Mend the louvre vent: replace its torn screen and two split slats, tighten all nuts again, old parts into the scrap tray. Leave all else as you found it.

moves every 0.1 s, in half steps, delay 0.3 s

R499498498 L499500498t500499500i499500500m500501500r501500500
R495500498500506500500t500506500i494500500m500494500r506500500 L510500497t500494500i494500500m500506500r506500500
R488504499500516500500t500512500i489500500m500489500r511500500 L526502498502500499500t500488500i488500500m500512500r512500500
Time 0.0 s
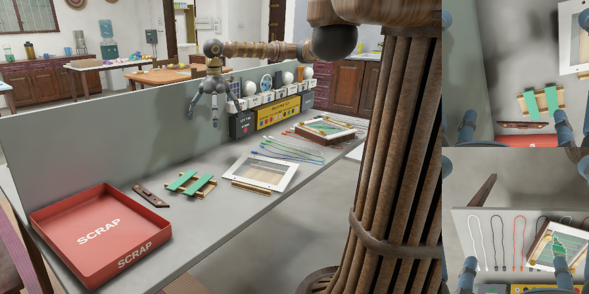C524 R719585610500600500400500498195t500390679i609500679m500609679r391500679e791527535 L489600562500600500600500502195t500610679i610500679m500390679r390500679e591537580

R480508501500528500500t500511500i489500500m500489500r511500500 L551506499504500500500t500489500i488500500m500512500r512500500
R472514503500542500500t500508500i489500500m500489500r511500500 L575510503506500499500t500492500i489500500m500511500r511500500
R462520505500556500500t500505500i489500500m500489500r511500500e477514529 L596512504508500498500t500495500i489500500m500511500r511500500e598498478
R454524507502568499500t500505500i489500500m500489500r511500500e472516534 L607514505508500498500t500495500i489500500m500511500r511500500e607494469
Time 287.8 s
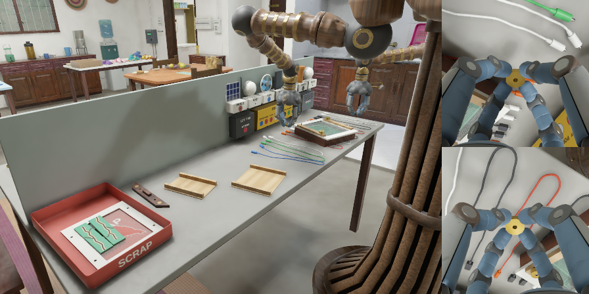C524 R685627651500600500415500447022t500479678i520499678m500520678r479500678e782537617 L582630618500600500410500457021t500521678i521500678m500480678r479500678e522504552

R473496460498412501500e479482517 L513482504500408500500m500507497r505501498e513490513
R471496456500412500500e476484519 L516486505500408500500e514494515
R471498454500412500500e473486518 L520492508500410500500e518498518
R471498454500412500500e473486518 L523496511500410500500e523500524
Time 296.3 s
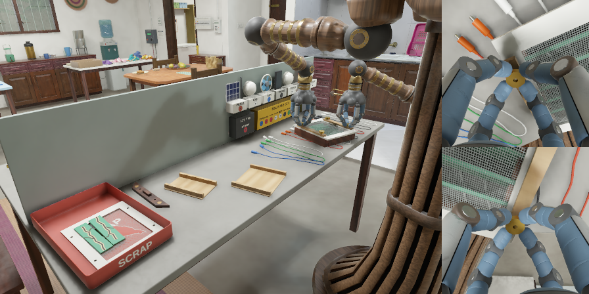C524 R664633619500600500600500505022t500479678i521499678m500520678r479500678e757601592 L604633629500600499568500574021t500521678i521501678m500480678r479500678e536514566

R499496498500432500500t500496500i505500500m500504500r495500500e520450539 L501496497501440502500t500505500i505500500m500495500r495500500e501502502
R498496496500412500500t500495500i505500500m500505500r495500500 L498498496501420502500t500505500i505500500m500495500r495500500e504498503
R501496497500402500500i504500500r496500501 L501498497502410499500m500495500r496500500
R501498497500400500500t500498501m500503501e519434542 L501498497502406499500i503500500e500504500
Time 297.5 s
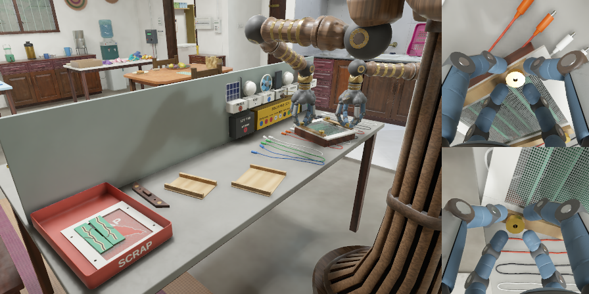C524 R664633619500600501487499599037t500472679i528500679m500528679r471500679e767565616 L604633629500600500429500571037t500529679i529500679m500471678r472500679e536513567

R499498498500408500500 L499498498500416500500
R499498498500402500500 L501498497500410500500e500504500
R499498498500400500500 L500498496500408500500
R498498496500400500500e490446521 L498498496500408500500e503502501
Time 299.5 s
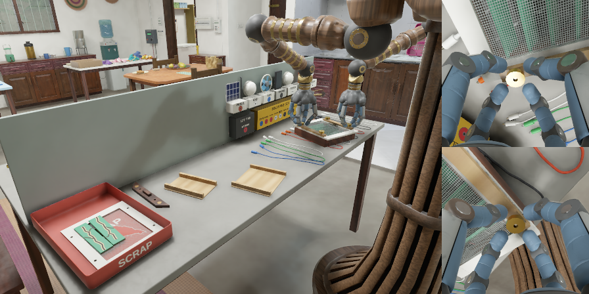C524 R664633619500600500564499423037t500472679i529500679m500528679r471500679e755516633 L604633629500600500588500452037t500529679i529500679m500471678r472500679e536512567

R500500496500426500500 L500500496500430500500
R501500497500446500500t500504500i497500500m500496500r503500500 L501498497500450500500t500497500i496500500m500503500r503500500
R499500498500470500500t500506500i496500500m500495500r504500500 L499500498500472500500t500496500i495500500m500504500r505500500
R499500498500490500500t500506500i496500500m500495500r504500500 Lt500496500i495500500m500504500
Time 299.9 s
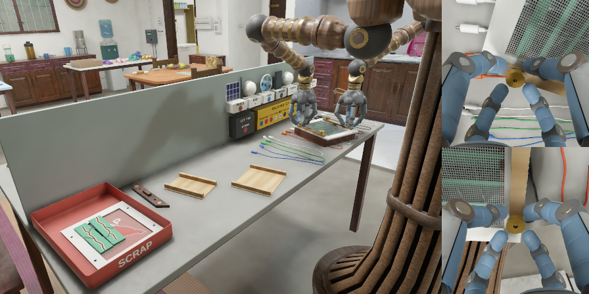C524 R664633619501600500599499484037t500472679i529500679m500528679r471500679e751508634 L604633629500600500599500516037t500529679i529500679m500471678r472500679e537512567

R499498498500498500500t500505500i495500500m500495500r505500500 L498498496500498500500t500496500i494500500m500504500r505500500
R499498498500504500500i495500500m500496500r505500500 L500498496500502500500t500496500i495500500m500504500r504500500
R500498496500518500500i498500500m500499500r502500500 L501498497502516499500t500496500m500504500e504498503
R500498496500536500500t500504498i497500498m500495497r503500498e504512500 L499498498502534499500t500498499i495500497m500503498r504500498
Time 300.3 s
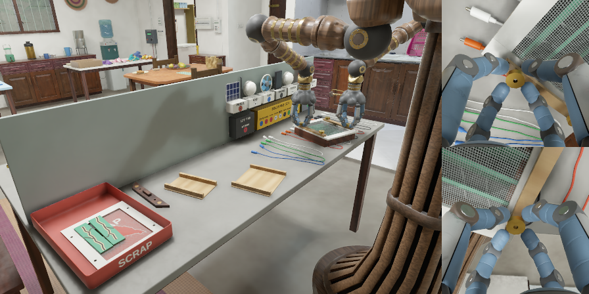C524 R664633619501600500599499510027t500477679i525500679m500524679r474500679e749506634 L604633629500600499592500540031t500525679i525500679m500475679r476500679e537512567

R499498498500556500500t500506496i494500496m499492495r506500496 L498500496500552500500t500496497i491500495m500507496r508500495
R499498498500572500500 L498500496500566500500t500497497i492500495
R499498498502584499500t500506497i493501497m499492497r505500498e514528497 L501498497500580500500i494501497m501504498r506499497e502504504
R500498496502592499500m500492497 L501496497500588500500i494501497
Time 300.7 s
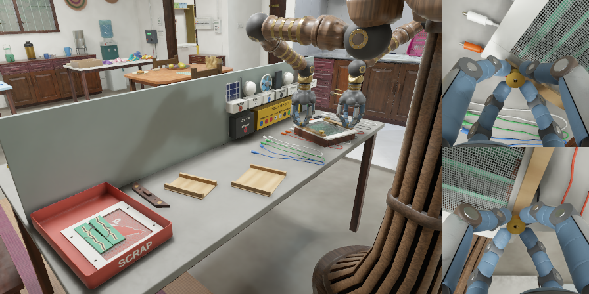C524 R664633619500600500600500497023t500479679i522499679m501522679r479500678e750507634 L604633629500600500596500529024t500522679i521500679m500478679r478501679e537511567

R501496497500596500500 L501496497500590500500e500504500
R499498498500598500500 L498498496500588500500i494502497
R498498496502598499500e513536496 L499498498500590500500e500504500
R498498496502598499500 L499498498500590500500r506498497
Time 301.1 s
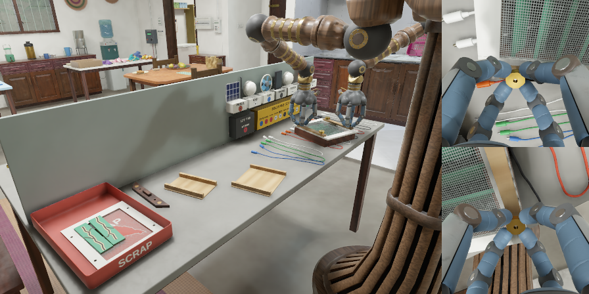C524 R664633619500600500580499440021t500480679i521500678m500521679r480500677e754514633 L604633629500600500596500472022t500521677i521499678m500479677r479501678e537512567

R498498496500596500500 L499496498500590500500m500504498e500504500
R498498496500596500500 L498496496502590499500
R500498496500598500500e512540492 L501498497500590500500e499506503
R500498496500598500500 L501498497500590500500r506499497
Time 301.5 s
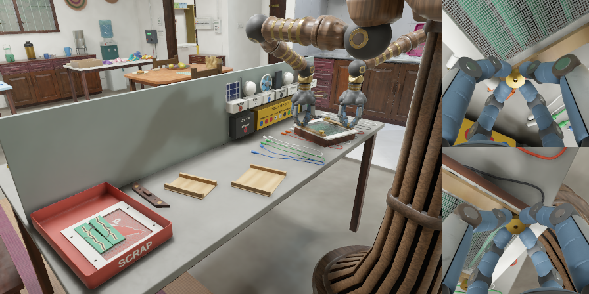C524 R664633619500600500518500402021t500480679i521500678m500521679r480500678e759522632 L604633629500600500557500418022t500521677i521500678m500479677r479501678e537512567

R499498498502596499500 L499498498500590500500e504502503
R499498498502598499500 L498496496500590500500
R498498496500600500500e509548487 L498496496500592500500e501506502
R498498496500602500500 L499498498500594500500t500498499r506500497
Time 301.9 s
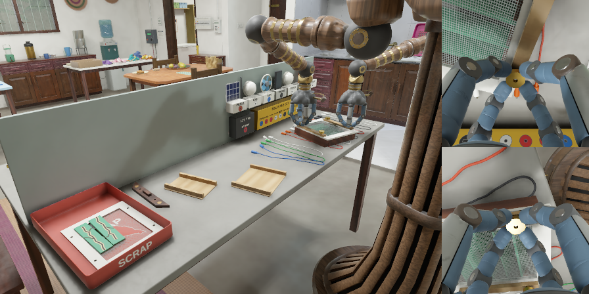C524 R664633619499600499447499415021t500480679i521500678m500521679r480500678e763531629 L604633629500600500492500400022t500521677i521500678m500479677r480500678e536513567

R499498498500602500500 L499498498500594500500e500504500
R499496498500600500500 L498496496500594500500
R499498498500600500500e498550483 L500496496500594500500e501502502
R499498498500602500500 L499498498500594500500
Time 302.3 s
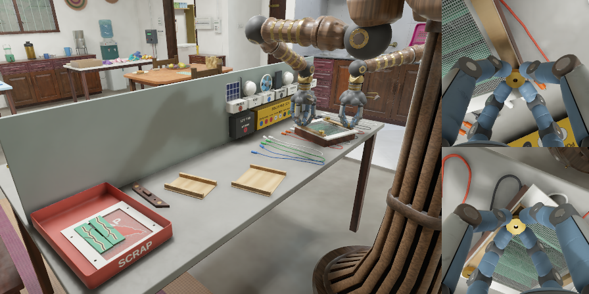C524 R664633619500600500403500475021t500480679i521500678m500521679r480500678e766542626 L604634629500600500430500429022t500521677i521500678m500479677r480500678e536514567

R499496498500602500500 L499498498502594499500m501504498e504500503
R498498496500602500500e498554479 L500496496502594499500
R498498496500602500500 L501496497500594500500
R498498496500602500500 L499498498500594500500
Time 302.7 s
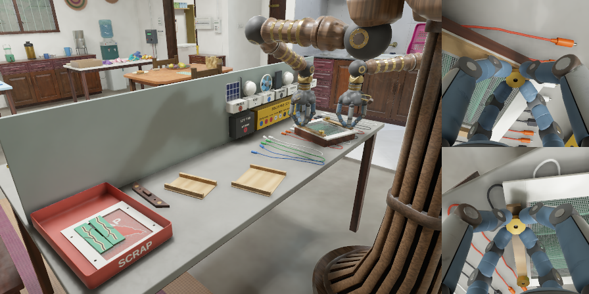C524 R664633619499600500413499549021t500480679i521500678m500521679r480500678e768553621 L604633629500600500400500492022t500521677i521500678m500479677r480501678e536514567

R498498496501600497500 L499498498500594500500t500497499m500503499e500506500
R499496498501600497500i494499497m501492496r505500497 L499498498500594500500
R499496498500602500500e487560469 L499498498500592500500e503504501
R499498498500602500500 L498498496502592499500i493501496
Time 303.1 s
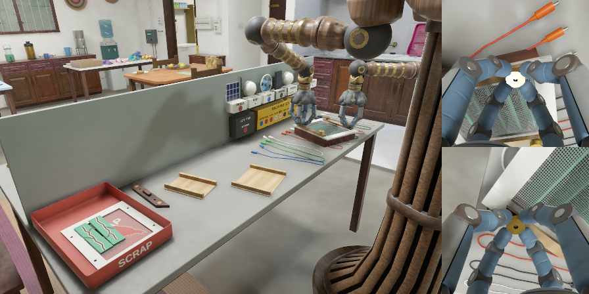C524 R664633619499600500472500596021t500480679i521500678m500521679r480500678e768567615 L604633629500600500419501559022t500522677i521501678m500480677r480501678e535514566

R498496496502600499500 L500498496502594499500e500502500
R498496496502600499500 L501498497500594500500
R498498496502600499500e479548468 L501498497500592500500i493501497e504504503
R499496498502590499500e497498504 L501498497502582499500
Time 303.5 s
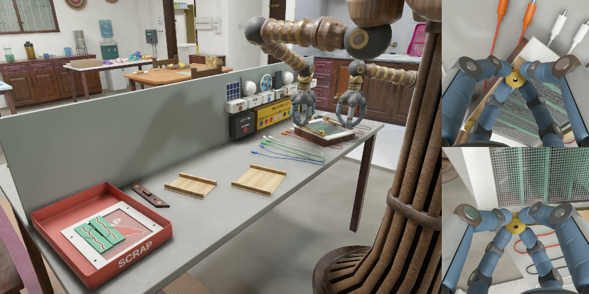C524 R664633619500600499546501589021t500480679i521499678m501521679r480500677e765581607 L604633629500600500477500597022t500521678i521501678m500479677r480500678e535514566

R499496498502576499500e504478518 L501498497502570499500m499503498
R499496498500558500500i494501497m499492496r505499498 L499498498500554500500
R498496496500540500500 L499498498500538500500
R498496496500520500500 L500498496500518500500
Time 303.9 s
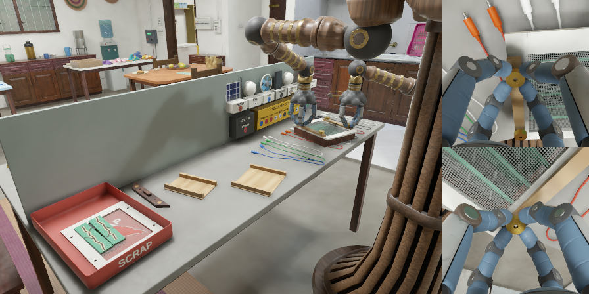C524 R664633619500600500594500535021t500480679i521499678m501521679r480500677e763589602 L604633629500600500543500590022t500521678i521501678m500480677r480500678e536514567

Lt500498499i495501497m500502499r504500498
L501498497500500500500t500499500i496501498m500501500r503500499
Lt500498499i495501497m500502499r504500498
hold
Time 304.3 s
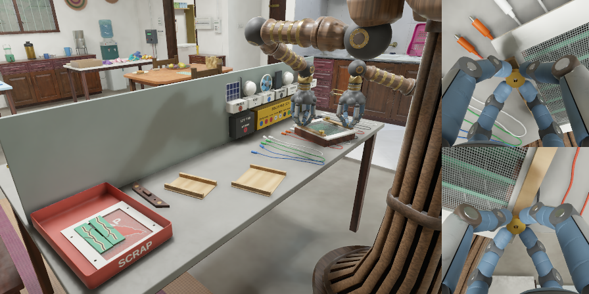C524 R664633619500600500600500503021t500480679i521499678m501521679r480500677e762591600 L604633629500600500568500573022t500521678i521500678m500479677r480500678e535515566

Rm500492496 Li494501497m500503499
Rt500503499i497500499m500496498r502500499 Lt500499500i497501499m500501500r502500499
R501498497500498500500t500499500i501500500m499500500r499500500 L498498496500498500500t500501500i500500501m500499500r499500500
R501496497m500501500 L498496496i501500500
R499496498500498500500t500498500i502500500m500502500r498500500 L499496498500498500500t500502500i502500500m500498500r498500500
R498496496500482500500t500498500i502500500m500502500r498500500 L499496498500484500500t500502500i502500499m500497500r498500500e504498503
R499496498500460500500t500497500i503500500m500503500r496500500 L499496498502464499500t500504500i503500500m500496500r496500500
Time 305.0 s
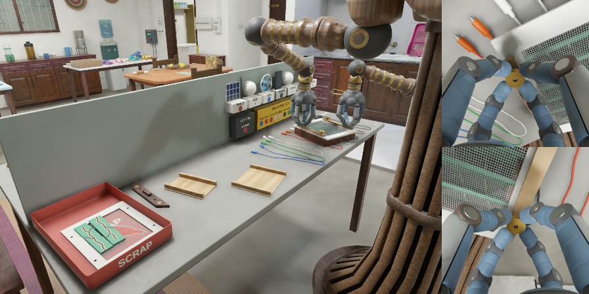C524 R664633619500600500600500504022t500479679i522500679m501521679r479500678e762591600 L604633629500600500568500574023t500522678i522500679m500479678r479500678e536515567

R499496498502436499500t500494500i506500500m500506500r494500501e514456533 L498496496502442499500t500504500i505500500m500496500r495500500
R499498498500416500500m500505500 L498498496500420500500m500497501r495500501e500502500
R499498498500404500500i503500500 L499498498500410500500t500502501m500497501
R499498498500400500500e513434540 L499500498500408500500m500498501e504502503
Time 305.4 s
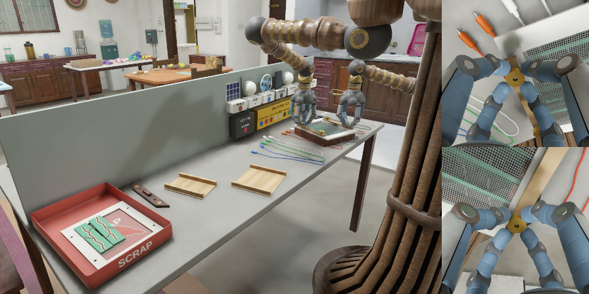C524 R664633619500600500598500519028t500477679i524499679m500524679r477500678e763588603 L604633629500600500557500582029t500525678i524500678m500476677r477500678e536514566

R501496497498398501500r499500500 L498498496500406500500
R501496497498398501500 L501498497500406500500i501500500e504500503
R499498498498400501500e504440531 L500498496500408500500
R499498498500400500500 L499498498500408500500
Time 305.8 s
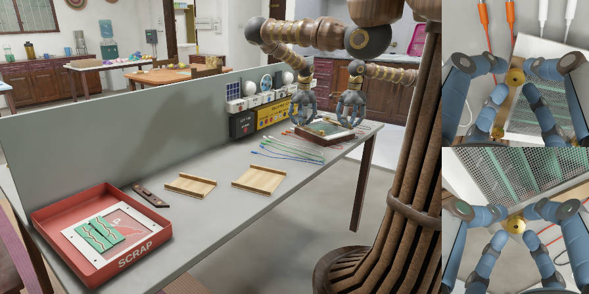C524 R663633619501600501563499578037t500472679i529499679m500529679r472500679e766575611 L604633629500600500496500600036t500528679i528500678m500472678r472500679e535514566

R499498498500400500500e498440528 L499498498500406500500e501506502
R499498498500398500500 L498500496500406500500
R499498498500398500500e495444525 L499498498500408500500e505502502
R498498496498400501500 L501498497500408500500
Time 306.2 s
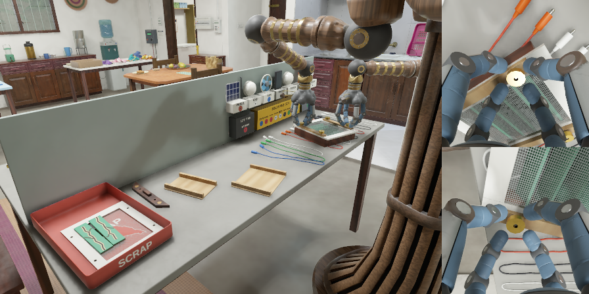C524 R664632619500600500491500600038t500472679i529499679m500529679r472500679e767561618 L604633629500600500432500574037t500528679i529500678m500472678r472500679e536513566

R501498497498400501500e493446521 L501498497500408500500e503500505
R501498497500400500500 L498498496500406500500
R499498498500398500500 L498498496500406500500e500502500
R499498498500398500500 L499498498500408500500
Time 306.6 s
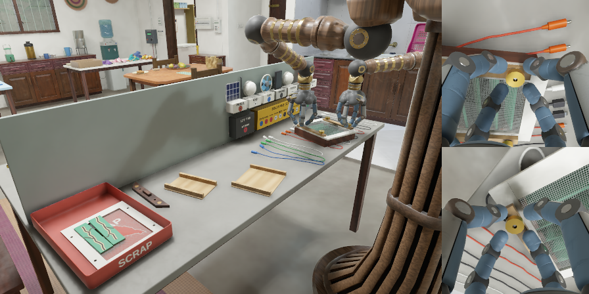C524 R663633619500600500425500566038t500472679i529499679m500529679r472500679e766549623 L604633629500600500401500512037t500528679i529500678m500472678r472500679e536513567

R499498498500400500500e484450517 L499498498500408500500e504502503
R498496496500400500500 L501500497500408500500
R499496498500400500500 L499498498500408500500e504498503
R499498498500402500500 L498498496502410499500
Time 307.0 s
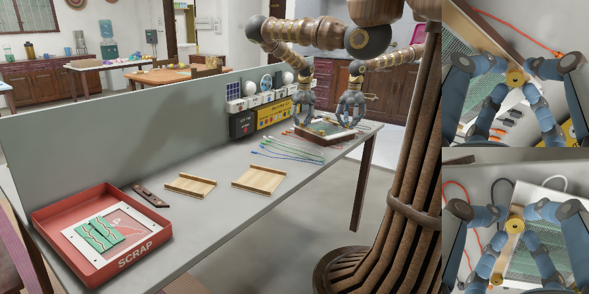C524 R664633619500600500400500495038t500472679i529499679m500529679r472500679e764538627 L604633629500600500417500444037t500528679i529500678m500472678r472500679e536513567

R501498497500404500500e481458512 L499498498502412499500e501504502
R500498496500404500500 L500500496500412500500
R499498498500404500500 L499498498500410500500e504500503
R499498498500404500500 L499498498500410500500
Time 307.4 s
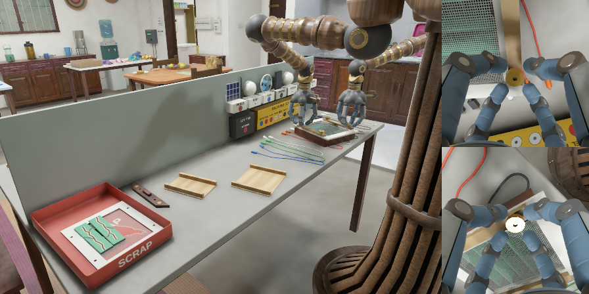C524 R664633619500600500431500428038t500472679i529499679m500529679r472500679e761527630 L604633629500600500472500404037t500528679i529500678m500472678r472500679e536512567

R499498498500404500500e478462509 L499498498500412500500e504500503
R500498496500404500500 L498498496500412500500
R499498498500404500500 L498498496502412499500e500502500
R499498498500404500500e479466506 L498498496502410499500
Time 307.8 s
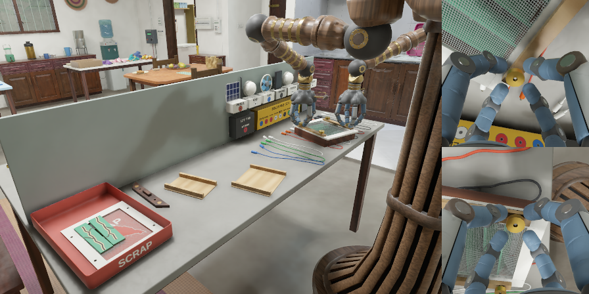C524 R664632619500600500497500400038t500472679i529499679m500529679r472500679e757519632 L604633629500600500538500408037t500528679i529500678m500472678r472500679e537512567

R499498498500404500500 L499498498500410500500
R498498496500402500500 L499498498500412500500e504500503
R500500496500402500500e478470504 L500500496500412500500
R501498497501408502500 L500500496500416500500
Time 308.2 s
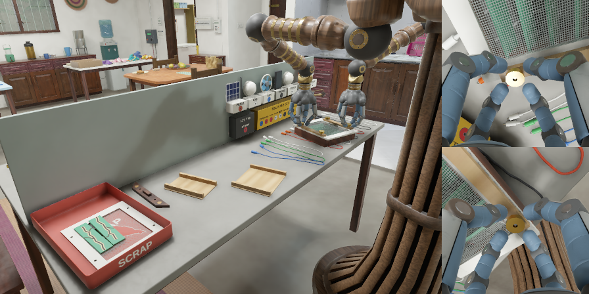C524 R664633619500600500564499424038t500472679i529499679m500529679r472500679e753511634 L604633629500600500588500452037t500528679i529500678m500472678r472500679e537511567

R499498498500424500500 L501500497500430500500
R499500498500446500500t500505500i497501501m500496500r503500501 L499500498500450500500t500496500i497500500m500503500r504500500e504506504
R499500498500472500500t500506500i496501501m500494500r504500501 L499500498500474500500t500495500i496500500m500504500r505500500
R499500498500490500500t500506500i495500500r505500500 L499498498500490500500t500495500i496500500m500504500
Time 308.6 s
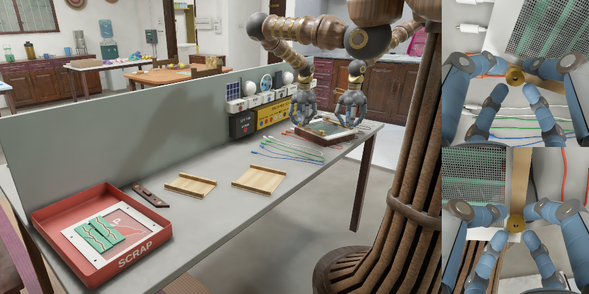C524 R664633619500600500599500486038t500472679i529499679m500529679r472500679e748504634 L604633629500600500599500516037t500528679i529500678m500472678r472500679e537510568

Rt500504499i493500499m500494499r506500499 L501498497t500495500i496500500m500505500r505500500
R501498497500504500500t500503499i495500498m500496498r505500498 L499498498502504499500i496500500m500504500
R501498497500518500500t500506497i492500496m500492496r508500496 L498498496502518499500t500500499i496500500m500504500
R498498496500538500500i493500496m500492496r507500496e503508501 L498498496500536500500t500497498i497500498m500503498r504500498
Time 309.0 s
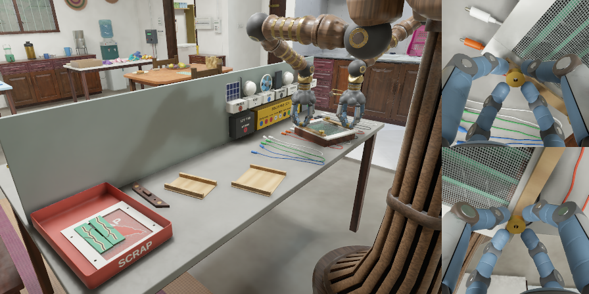C524 R664633619500600500599500512027t500477679i526500679m500524679r475500679e746502635 L604633629500600499592500540029t500524679i526500679m500475679r476500679e537511568

R498498496500560500500r506500497 L498500496500554500500t500494497i494500497m500506496r508499496e504502503
R498496496500576500500 L501498497500570500500t500493497i494500496m500506496
R501496497500588500500m499493497 L501498497500582500500
R499496498500594500500 L499498498500590500500e501510502
